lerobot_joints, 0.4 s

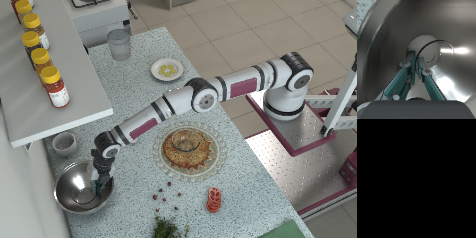R joints 3 78 16 28 -17 54 -85, 1133 17 33, 35 1 -94, 94 1 35, 4. Torso joints 340. Camera 1123 736 1249, -26 -57 -78, -91 42 -1
{"j1.pos": 2.5, "j2.pos": 78.1, "j3.pos": 15.8, "j4.pos": 28.3, "j5.pos": -17.3, "j6.pos": 54.3, "j7.pos": -85.0, "grip.pos": 3, "t1.pos": 340.0}

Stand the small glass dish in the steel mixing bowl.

{"j1.pos": 2.5, "j2.pos": 78.1, "j3.pos": 15.8, "j4.pos": 28.4, "j5.pos": -17.3, "j6.pos": 54.3, "j7.pos": -85.0, "grip.pos": 15, "t1.pos": 340.0}
